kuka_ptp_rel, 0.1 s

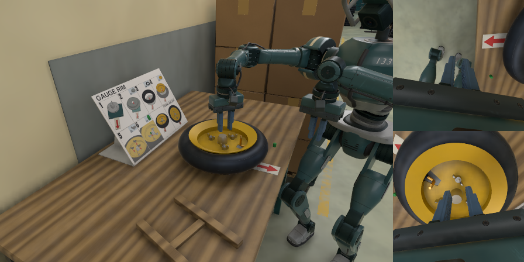R joints 96 29 -92 64 -86 93 139, 589 -210 162, 1 0 -100, 97 -26 1, 27. L joints 92 21 -79 96 -86 100 -97, 441 41 184, 0 -1 -100, 15 -99 1, 14. Torso joints 343. Base. Camera 1141 376 584, -52 -71 -48, -80 60 -2

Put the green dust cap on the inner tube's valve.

R: PTP_REL {A1 0.09, A2 1.59, A3 0.17, A4 3.63, A5 0.09, A6 0.04, A7 -1.17}
